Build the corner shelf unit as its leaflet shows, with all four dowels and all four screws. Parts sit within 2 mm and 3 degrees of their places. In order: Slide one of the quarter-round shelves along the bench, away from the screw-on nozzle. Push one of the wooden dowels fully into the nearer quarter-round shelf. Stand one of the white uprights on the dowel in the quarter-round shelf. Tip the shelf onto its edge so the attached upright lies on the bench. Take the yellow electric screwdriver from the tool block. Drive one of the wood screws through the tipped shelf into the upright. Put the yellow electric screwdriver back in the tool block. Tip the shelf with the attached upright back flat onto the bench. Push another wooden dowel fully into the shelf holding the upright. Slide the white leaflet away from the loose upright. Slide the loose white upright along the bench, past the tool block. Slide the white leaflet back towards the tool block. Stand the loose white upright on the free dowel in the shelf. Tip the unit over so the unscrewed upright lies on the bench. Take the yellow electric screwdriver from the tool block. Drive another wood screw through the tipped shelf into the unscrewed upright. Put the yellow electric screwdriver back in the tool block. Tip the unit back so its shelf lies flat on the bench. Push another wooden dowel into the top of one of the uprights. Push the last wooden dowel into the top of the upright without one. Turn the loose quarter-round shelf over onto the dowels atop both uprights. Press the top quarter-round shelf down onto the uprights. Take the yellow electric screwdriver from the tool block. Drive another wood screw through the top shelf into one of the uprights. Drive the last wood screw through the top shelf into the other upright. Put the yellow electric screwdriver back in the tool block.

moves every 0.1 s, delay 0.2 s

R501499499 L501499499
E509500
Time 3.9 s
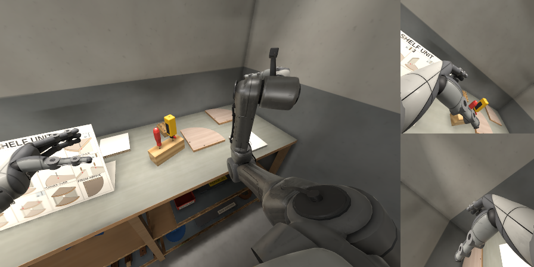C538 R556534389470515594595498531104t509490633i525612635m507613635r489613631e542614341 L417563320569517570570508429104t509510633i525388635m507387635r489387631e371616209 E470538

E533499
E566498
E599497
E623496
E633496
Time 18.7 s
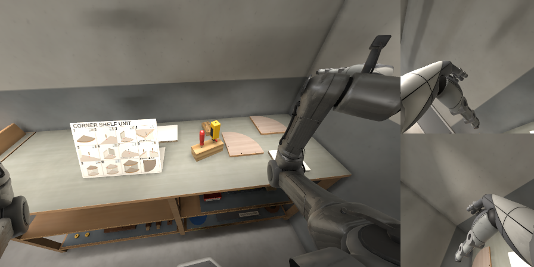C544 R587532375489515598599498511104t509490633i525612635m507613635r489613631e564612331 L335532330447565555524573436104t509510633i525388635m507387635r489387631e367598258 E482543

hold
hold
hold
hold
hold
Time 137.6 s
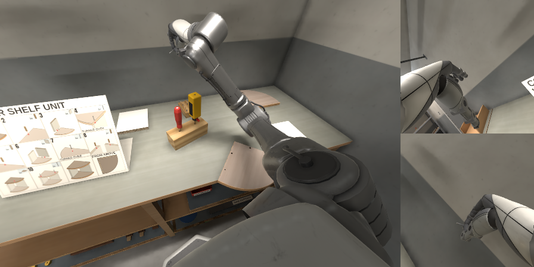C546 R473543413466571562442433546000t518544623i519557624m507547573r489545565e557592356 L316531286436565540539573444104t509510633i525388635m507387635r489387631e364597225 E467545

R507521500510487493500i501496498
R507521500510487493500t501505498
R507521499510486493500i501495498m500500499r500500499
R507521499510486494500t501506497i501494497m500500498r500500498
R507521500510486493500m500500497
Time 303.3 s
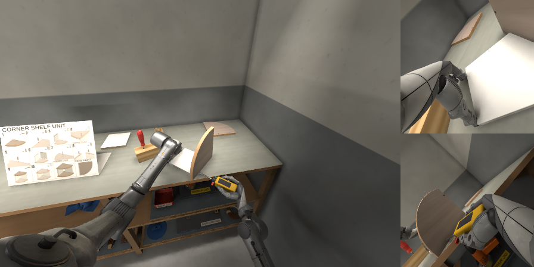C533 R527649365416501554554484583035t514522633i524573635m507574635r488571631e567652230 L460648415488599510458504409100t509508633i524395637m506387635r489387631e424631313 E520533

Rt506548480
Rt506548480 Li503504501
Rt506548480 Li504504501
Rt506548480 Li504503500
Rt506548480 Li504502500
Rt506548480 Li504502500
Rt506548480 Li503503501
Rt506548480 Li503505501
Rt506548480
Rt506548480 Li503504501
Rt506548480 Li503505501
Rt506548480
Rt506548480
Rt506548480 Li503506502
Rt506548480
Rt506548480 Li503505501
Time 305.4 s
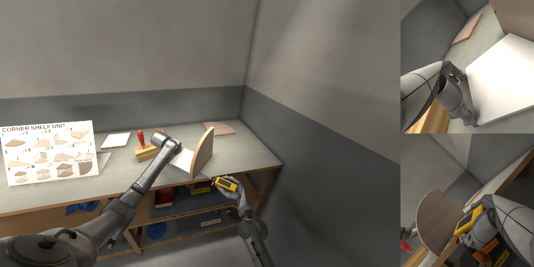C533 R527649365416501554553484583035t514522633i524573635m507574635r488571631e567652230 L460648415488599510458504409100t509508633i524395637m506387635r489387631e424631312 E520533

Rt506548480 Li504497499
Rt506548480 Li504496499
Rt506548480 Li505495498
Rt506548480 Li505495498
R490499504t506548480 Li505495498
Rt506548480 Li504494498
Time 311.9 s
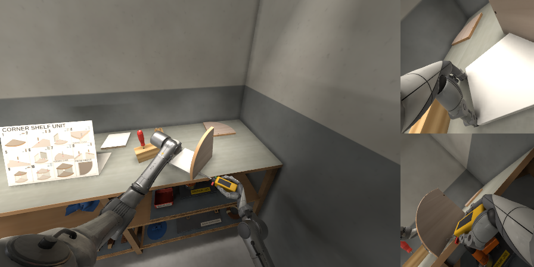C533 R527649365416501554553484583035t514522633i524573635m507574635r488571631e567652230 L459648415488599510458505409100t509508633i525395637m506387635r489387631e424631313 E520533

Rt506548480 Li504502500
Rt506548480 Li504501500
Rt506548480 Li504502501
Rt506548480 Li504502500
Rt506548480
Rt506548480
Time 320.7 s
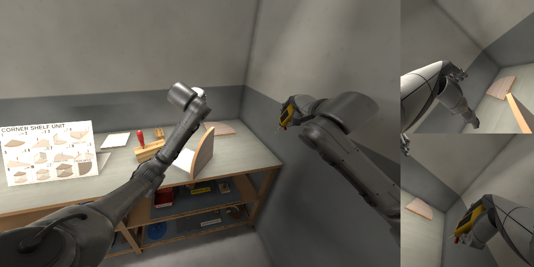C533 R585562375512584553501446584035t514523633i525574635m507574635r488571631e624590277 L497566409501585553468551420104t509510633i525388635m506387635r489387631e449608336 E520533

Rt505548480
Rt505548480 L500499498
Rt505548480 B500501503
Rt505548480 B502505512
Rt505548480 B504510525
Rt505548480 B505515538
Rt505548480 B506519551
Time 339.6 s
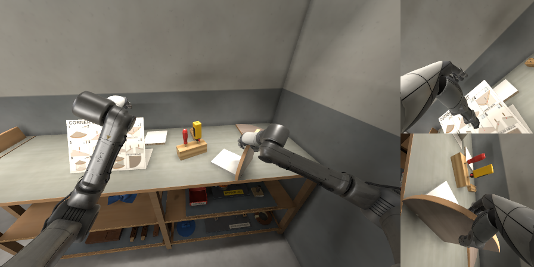C533 R565615397535582545421500561045t514520634i525581635m506581635r489582631e628591299 L416566389477585548507551414104t509510633i525388635m506387635r489387631e406609302 E493532

Rt501503500i500497500m500497500r500496500
Rt501505500i500495500m500495500r500495500
Rr500495500
Rt501504500i500495500m500495500r500495500
Rt500503500i500495500m500495500r500495500
Rt500503500i500495500r500495500
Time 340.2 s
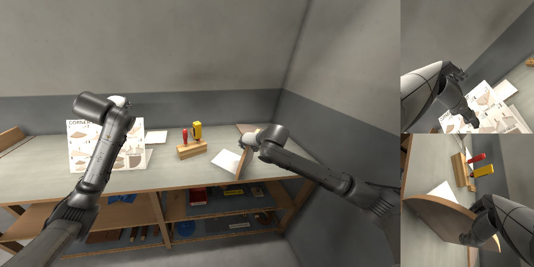C533 R565615397535582545421500561036t514524634i525577635m506577635r489577631e628591299 L416566389477585548507551414104t509510633i525388635m506387635r489387631e406609302 E493532

Rt500503500i500495500m500495500r500495500
Rt501503500i500495500m500495500r500495500
Rt501503500i500495500r500495500
Rt501504500i500495500m500495500r500495500
Ri500495500m500495500r500495500
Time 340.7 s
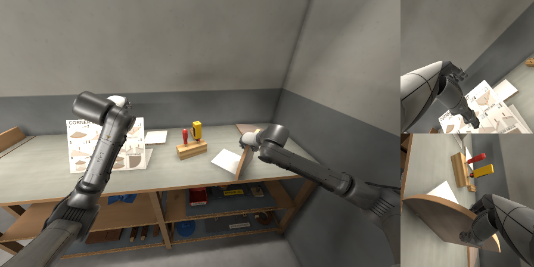C533 R565615397535582545421500561024t515529634i525569635m506569635r489569631e628591299 L416566389477585548507551414104t509510633i525388635m506387635r489387631e406609302 E493532

Rt501504500i501500500r500495500
Rt501504501i500501500m500501500r500499500
Rr500501500
Rt500508498i499494499m500496499r500497499
Rt503526489i498483494m500490496r500495498
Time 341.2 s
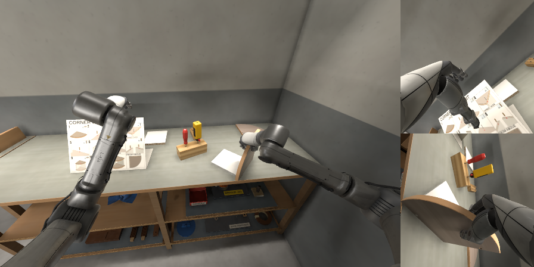C533 R565615397535582545421500561017t516533635i525567636m506566636r489565632e628591299 L416566389477585548507551414104t509510633i525388635m506387635r489387631e406609302 E493532

Rt505541478i497474489m500485494r500492497
Rt506545474i496473487m500485493r500492497
Rt506546474i498473487m499484493
Rt506545474i502473487
Rt506544475
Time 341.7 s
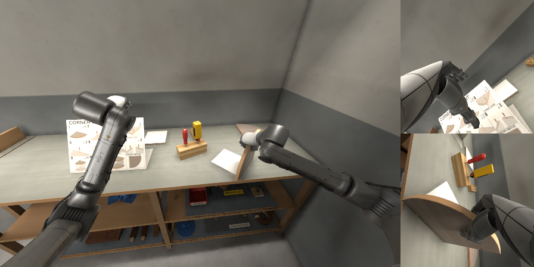C533 R565615397535582545421500561011t516536633i521564635m507564635r489564631e628591299 L416566389477585548507551414104t509510633i525388635m506387635r489387631e406609302 E493532

Rt506545474
Rt506545474
R502499497501500501500t506545474
R506500494503500504500t506545474
R511501490505500506500t505544475m500484492
R515502487507500509500t505544475
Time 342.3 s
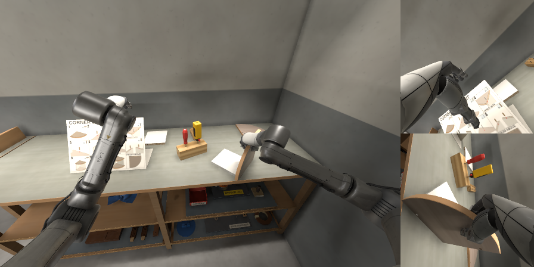C533 R565615396534582546421498561011t516536633i524564635m506564635r489564631e628591298 L416566389477585548507551414104t509510633i525388635m506387635r489387631e406609302 E493532

R516500485509500511500t505544475
R515497485509500512500t505544475
R505496486508500511500t505544475
R490496486508500509500t505544475
R478497486507501508500t505544475r500491496
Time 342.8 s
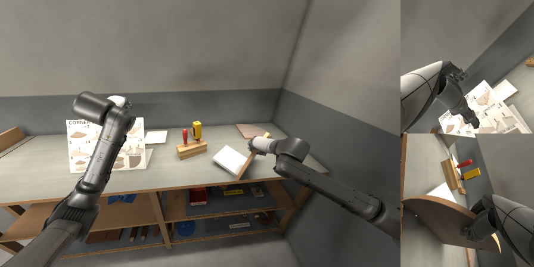C533 R571615390518579558424474559011t516537633i524564635m507564636r489565632e636598280 L416566389477585548507551414104t509510633i525388635m506387635r489387631e405609302 E493532

R471500487506501508500t505543476m499482491r500489496
R469504488506500508500t504543476
R468507488505500507500t505543476
R469504489506500507500t504543477m499481490r500487495
R470506488506500508500t504543476i496474487r500486494
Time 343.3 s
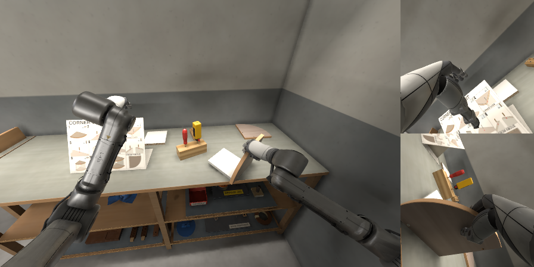C533 R558615385509574566428459556012t516537633i524564635m506565637r489568633e628614276 L416566389477585548507551414104t509510633i525388635m506387635r489387631e405609302 E493532

R475508488507500510500t504543476
R483513488509500511500t504543476
R492519488509500512500t506545475i494473487m500482491r500488496
R501524489509500513500t506545475r500489496
R506529490509500513500t506545475
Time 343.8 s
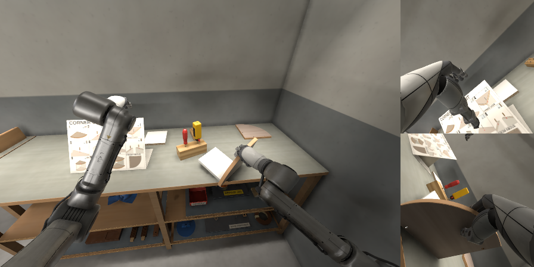C533 R549617380500567575435443550012t516536633i527563635m505566637r488569633e618627270 L416566389477585548507551414104t509510633i525388635m506387635r489387631e406609303 E493532

R507533492509500513500t506545475m500482491
R506532494509500513500t506544475
R507530496509500513500t506544475 L498501502
R508522494509500512500t506545474m499485492r501493498
R509520492509500511500t506545474m499485493r501494498
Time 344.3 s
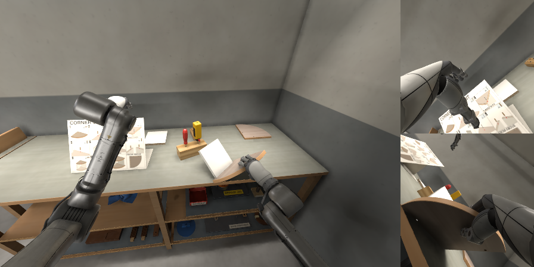C533 R554627375485550585452421537011t516536633i526563635m507564635r488564631e603643244 L416567390477585548507550414104t509510633i525388635m506387635r489387631e406609303 E493532

R508520492509500511500t507546474
R507520494509500511500t507546474
R506520495508500511500t507546474
R505521496508500511500t507546474m499486494
R504521496508500511500t507547473i494474487
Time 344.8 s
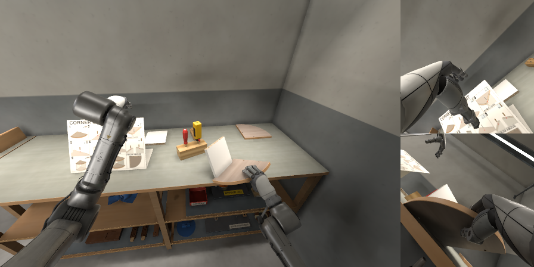C533 R558635372476532592468408524011t516535633i526563635m507563635r489564631e593647236 L416566389477585548507551414104t509510633i525388635m506387635r489387631e406609303 E493532

R503521497509500511500t507547473
R502521498509501511500t507547473m500487494
R502521498508501511500t507547473r500496499
R501518499507500509500t507547473
R500515500506500507500t507547472
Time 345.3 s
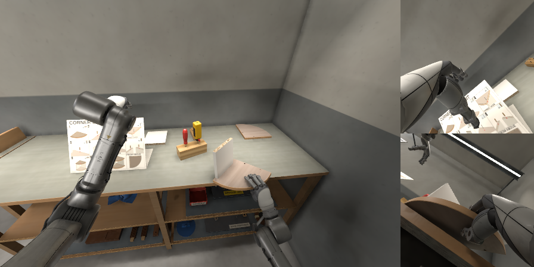C533 R561646369472510595489401507011t516535633i526562635m506563635r489563631e584650236 L416566389477585548507551414104t509510633i525388635m506387635r489387631e406609302 E493532

R499510500504500505500t507547472
R499504500501500502500t507547472
Rt507547472r500495498
R499502500t507547473
Rt507547472
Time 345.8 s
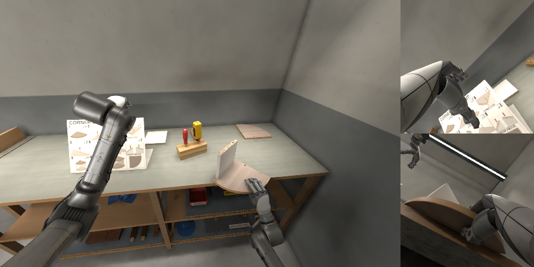C533 R561650369471499596500400499011t516535633i526562635m507563635r489563631e580651241 L416566389477585548507551414104t509510633i525388635m506387635r489387631e406609303 E493532

R500499499500500500500t507547472
Rt507547472
Rt508547472
Rt508547472
Rt504531487i496484494m499492497r500497499
Rt501506498i499497499m500499499r500499500
Rt500499500i500501500m500501500r500501500
R500500500
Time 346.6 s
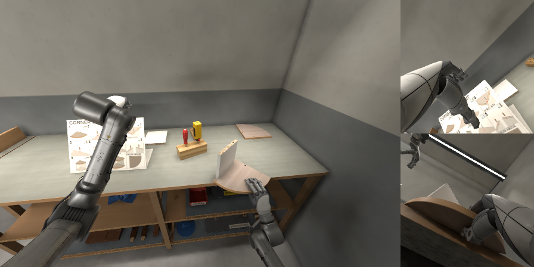C533 R561650369471498596500400498012t516535633i526562635m507563635r489563631e580651240 L416566389477585548507551414104t509510633i525388635m506387635r489387631e406609302 E493532

Ri501501500m500501500r500501500
Rt500500499m500501500r500501500
Rt500497499i500503499m500504499r500504500
Rt499494500i500508500m500508500r500508499
Rt499492501i499512500m500510500r500511500
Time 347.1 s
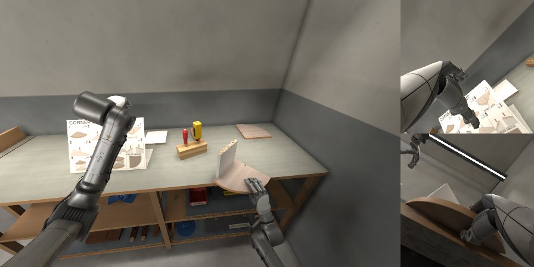C533 R561650369471499596500400499017t516532633i527565636m507566635r489566632e580651240 L416566389477585548507551414104t509510633i525388635m506387635r489387631e406609302 E493532

Rt499492501i499512500m500511500r500511500
Rt498491500i499511500m500510500r500511500
Rt499493500
hold
hold
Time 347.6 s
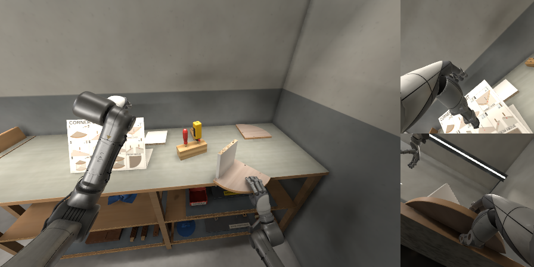C533 R561650369471499596500400499043t514521634i525581635m507580635r488581631e580651240 L416566389477585548507551414104t509510633i525388635m506387635r489387631e406609302 E493532

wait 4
R501499499499500500500
hold
hold
hold
R502500491
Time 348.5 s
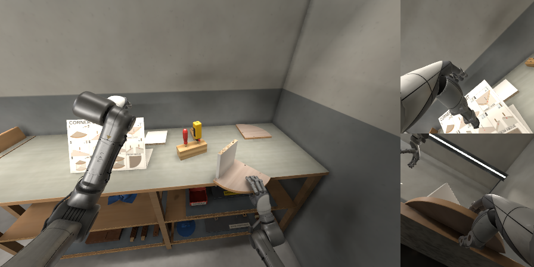C533 R562650369471500596500400500048t513518634i525583635m507582635r488583631e580651240 L416566389477585548507551414104t509510633i525388635m506387635r489387631e406609302 E493532

R505501480
R509500468
R511495461
R510481463
R508465470
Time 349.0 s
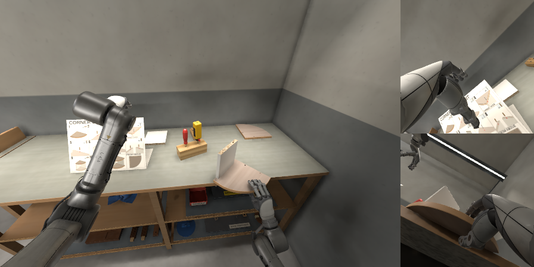C533 R564651361471500596500400500048t513518634i525583635m507582635r488583631e582651232 L416566389477585548507551414104t509510633i525388635m506387635r489387631e406609302 E493532

R505453479
R503447487
R501445495499499499500
R499446504497499498500
R493452518494499498500
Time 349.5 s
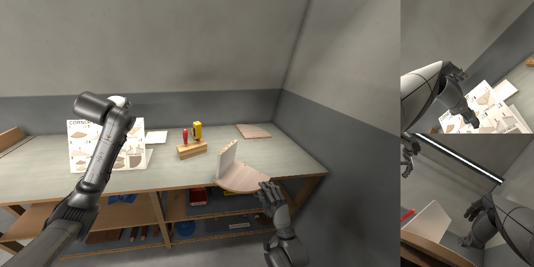C533 R568632348471501596500400501048t513518634i525583635m507582635r488583631e585647216 L416566389477585548507551414104t509510633i525388635m506387635r489387631e406609303 E493532

R489460532490498498500
R486471543488497497500
R484478549487497496500
R484479551485498495500
R485476550484500495500
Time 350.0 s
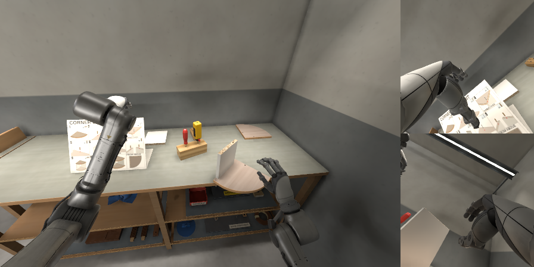C533 R564610360468516593495401515048t513518634i525583635m507582635r488583631e590648227 L416566390477585548507551414104t509510633i525388635m506387635r489387631e406609303 E493532

R486471547483501494500
R487466545483502493500
R490461539483504492500
R494457533483505492500
R498453525483507493500
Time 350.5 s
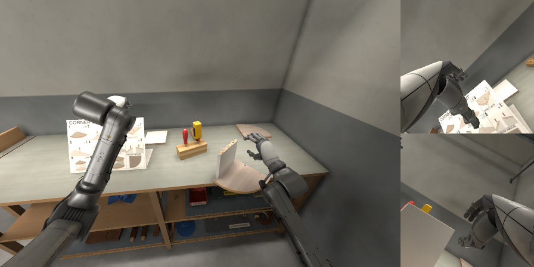C533 R556598386470545584485411543048t513518634i525583635m507582635r488583631e596643262 L416566389477585548507551414104t509510633i525388635m506387635r489387631e406609302 E493532

R501450518484509493500
R503449511485510493500
R506450505486510493500
R506459501489508494500
R504471500492506496500
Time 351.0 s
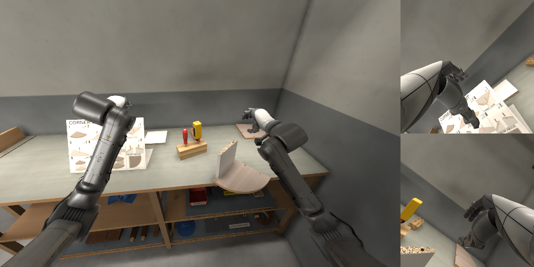C533 R556575398488571569483430569048t513518634i525583635m507582635r488583631e602622298 L416566389476585548507551414104t509510633i525388635m506387635r489387631e406609302 E493532

R502485499
hold
R500499499
hold
hold
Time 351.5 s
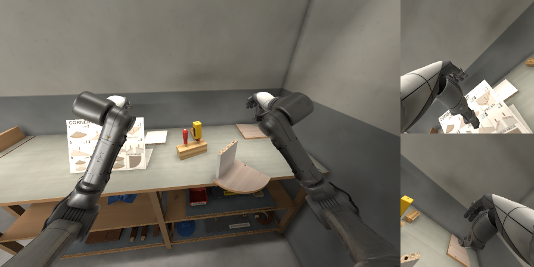C533 R558563398498580560485440579048t513518634i525583635m507582635r488583631e603607311 L416566389477585548507551414104t509510633i525388635m506387635r489387631e406609302 E493532

hold
hold
R499499499
hold
R499499499
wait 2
R500497499 L500497499
R500492499e499492501 L500492499e500493500
R500485498e499485500 L499485498e500485499
R499478498e499479501 L499478498e500479500
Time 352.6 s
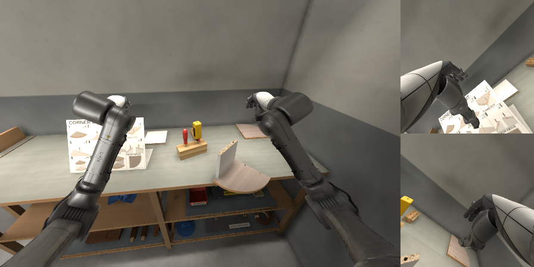C533 R558563398498580560485440579048t513518634i525583635m507582635r488583631e602607311 L416566389477585548507551414104t509510633i525388635m506387635r489387631e406609302 E493532

R499473498e499475504 L500473498e501476503
R500474498e499476503 L500475498e501477503
R500478499e498479501 L500479499e501479500
R500477499e498478501 L499478499e500478500
R500477499e499478501 L499477499e500478500
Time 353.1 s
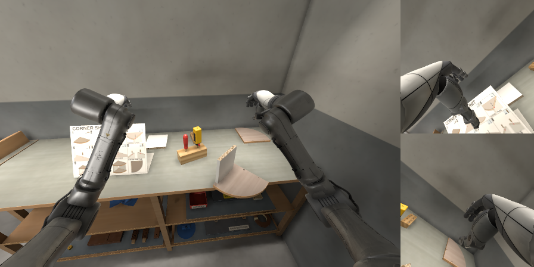C533 R558562398498580560485440579048t513518634i525583635m507582635r488583631e603607312 L416565389477585548507551414104t509510633i525388635m506387635r489387631e406608303 E493532

R500478498e499479501 L499478498e500479500
R499480498e499480500 L500480498e501480500
R499479498e498480501 L500480499e501480500
R500481499e498481500 L500481499e500481499
R500485499e499484497 L500485498e500484497
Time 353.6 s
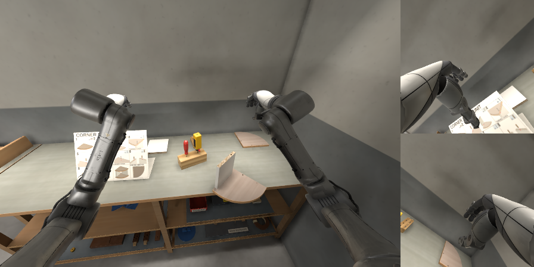C533 R558562398498580560485440579048t513518634i525583635m507582635r488583631e603607312 L416565389477585548507551414104t509510633i525388635m506387635r489387631e406608303 E493532

L499492498
hold
R499499499
hold
hold
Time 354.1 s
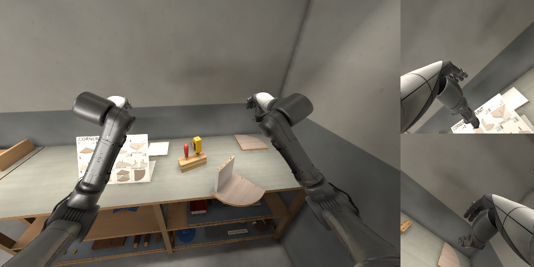C533 R558563398498580560485440579048t513518634i525583635m507582635r488583631e603607311 L416566389477585548507551414104t509510633i525388635m506387635r489387631e406609302 E493532

hold
B502503495
B505508485
B510514473
B514519462
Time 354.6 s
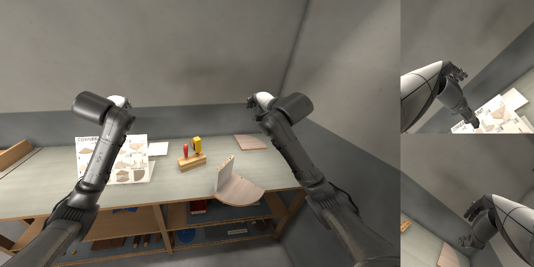C533 R558563398498580561485440579048t513518634i525583635m507582635r488583631e602607312 L416566389476584548507551414104t509510633i525388635m506387635r489387631e405609302 E493532

B518524452
B521529443
B525532435
B527535429
B529537425
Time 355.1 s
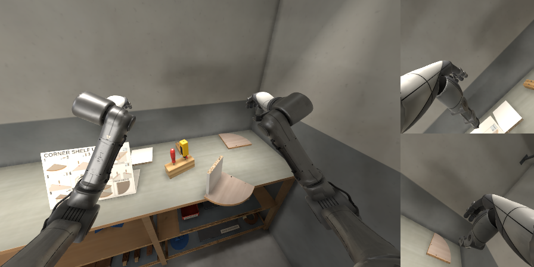C533 R558563398498580560485440579048t513518634i525583635m507582635r488583631e602607313 L416566389477585548507551414104t509510633i525388635m506387635r489387631e405609299 E493532

B530539421
B531539420
B531539421
B529537424
B527535428
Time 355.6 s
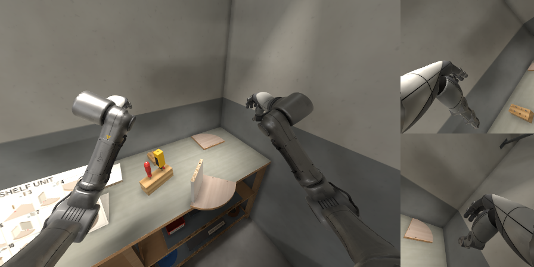C533 R558563398498580560485440579048t513518634i525583635m507582635r488583631e603607311 L416566389477585548507551414104t509510633i525388635m506387635r489387631e406608302 E493532

B525532435
B522529442
B518525451
L501499498 B514520461
B510514472
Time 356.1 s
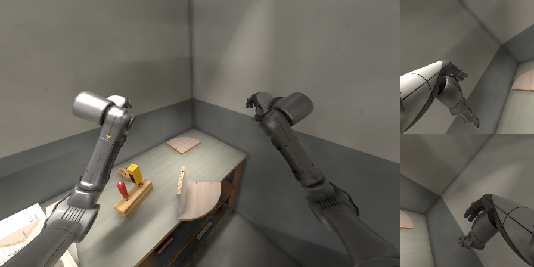C533 R558563398498580560485440579048t513518634i525583635m507582635r488583631e603607310 L416566389477585548507550414104t509510633i525388635m506387635r489387631e406608301 E493532

B506508484
hold
hold
hold
hold
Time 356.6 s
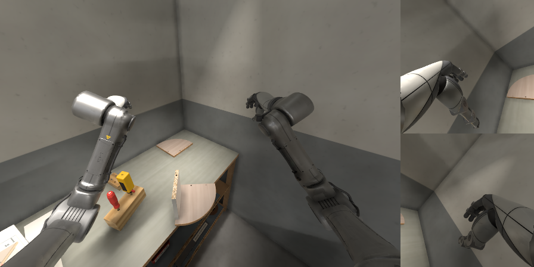C533 R558563398498580560485440579048t513518634i525583635m507582635r488583631e603607311 L416566388477585548507551414104t509510633i525388635m506387635r489387631e406609302 E493532

hold
E501500
E514503
E541508
E575515
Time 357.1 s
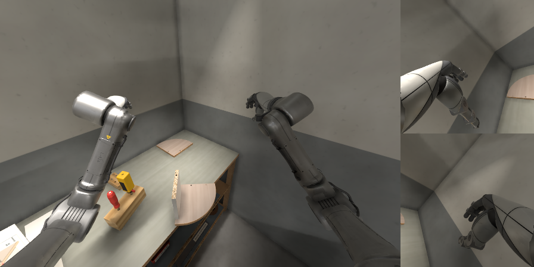C533 R560563397499580560486440579048t513518634i525583635m507582635r488583631e604607310 L418566390477585548506551414104t509510633i525388635m506387635r489387631e407608303 E494532

E602521
E613524
E605523
E579517
hold
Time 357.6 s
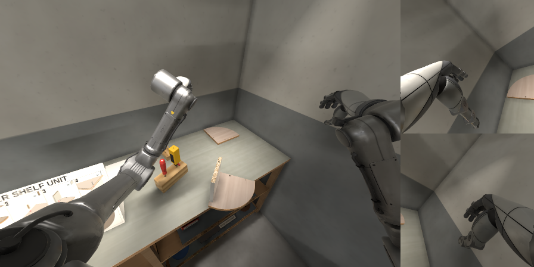C539 R631561351527580554524440576048t513518634i525583635m507582635r488583631e629605253 L502564410502585553465551421104t509510633i525388635m506387635r489387631e451606339 E522538

hold
hold
hold
hold
hold
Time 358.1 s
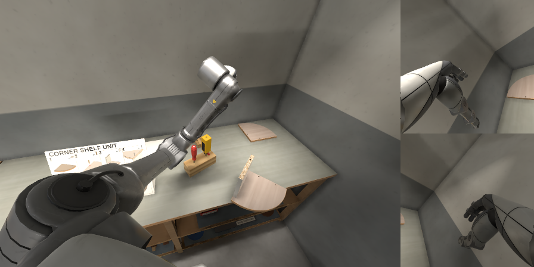C540 R649560329535580549536440571048t513518634i525583635m507582635r488583631e631604233 L530563408510585552453551428104t509510633i525388635m506388635r489387631e469606345 E531540

hold
Lm500501500
Li498500500m499513501r500507501
Li495500500m498546486r499535497
Li493500500m499558464r499565471
Li493500500m501548451r500558448
Lm502522463r500532446
Lm501506482r501507472
Lm501502493r501502492
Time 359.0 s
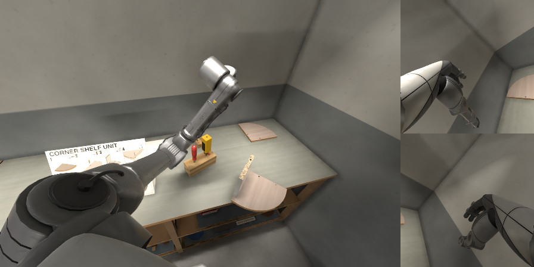C540 R649560329535580549536440571048t513518634i525583635m507582635r488583631e631604233 L530563408510585552453551428073t509510633i517388634m506452589r488456584e469606345 E531540

Lm500500495r501500495
hold
hold
hold
hold
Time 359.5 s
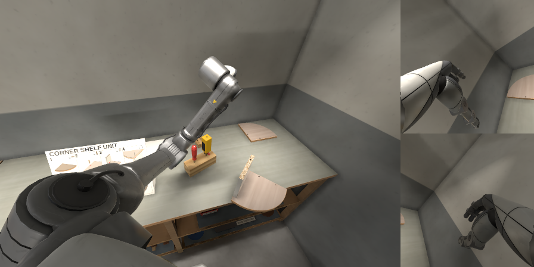C540 R649560329535580549536440571048t513518634i525583635m507582635r488583631e631604233 L530563408510585552453551428073t509510633i516388634m507453581r489457571e469606345 E531540

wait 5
L494506503498502501500t501496500i500507501
L489514508496505502500t501493501i500511502
L482524515494508503500t501491500i500512501
L477532521491510504500t502490500i500511500
L474537524490511504500t502489499i500511496
L473539525489512504500t502489496i500511493
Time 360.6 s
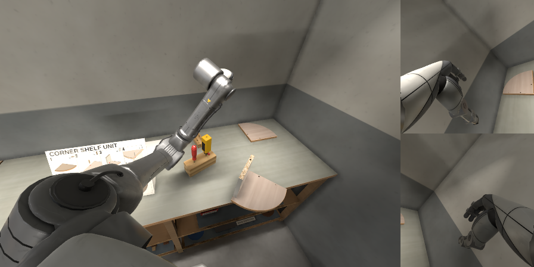C540 R649560329535580549536440571048t513518634i525583635m507582635r488583631e631604233 L527570411511588547447545428061t510503634i516398636m507453581r489457571e464608345 E531540

L473539524489513505500t502490493i500510490
L473539524489513505500t502490491i500509492
L474540524490512505500t502490492i500509495
L475541524490512504500t502490495i501510498
L477542522491511504500t501492498i501510500
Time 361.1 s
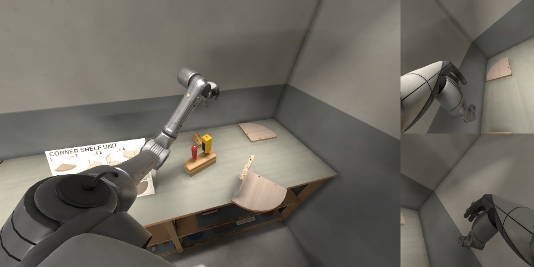C540 R649560329535580549536440571048t513518634i525583635m507582635r488583631e631604233 L512593425511597523426523436033t514484626i516418625m507453581r489457571e448607346 E531540

L480544519492509504500i501507500
L484547515493508503500t501496500i501505500
L487548511495506503500t501496500i501505500
L491550507497504502500t501495500
L494551504498503501500t501495500
